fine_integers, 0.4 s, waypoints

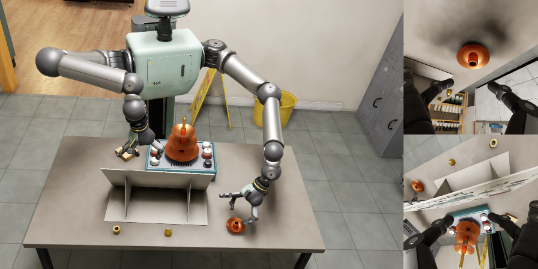R 487 -194 297, -2 19 -98, -57 -81 -14, 62, tips 0 -41 139, 23 102 129, 0 39 141, -23 100 131. L 699 120 80, 8 -49 -87, 98 18 -1, 61, tips 0 40 137, 23 -102 129, 0 -38 139, -23 -102 130. Base. Camera 1428 -445 1245, -68 34 -65, 37 93 9
48740,-19375,29746,-28286,8900,1113,6240,0,-4072,13890,2303,10199,12943,0,3939,14055,-2303,10033,13124,69932,11973,7956,17311,20846,-4667,6068,0,3999,13660,2303,-10233,12932,0,-3840,13873,-2303,-10187,12992,0,0,0

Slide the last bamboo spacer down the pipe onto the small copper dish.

55531,-27220,28393,-31210,1813,29,6256,0,-4010,13820,2303,10210,12926,0,3933,14063,-2303,10341,12820,70131,11825,7615,17215,20783,-4688,6065,0,4015,13653,2303,-10232,12954,0,-3831,13882,-2303,-10254,12957,-18,19,0
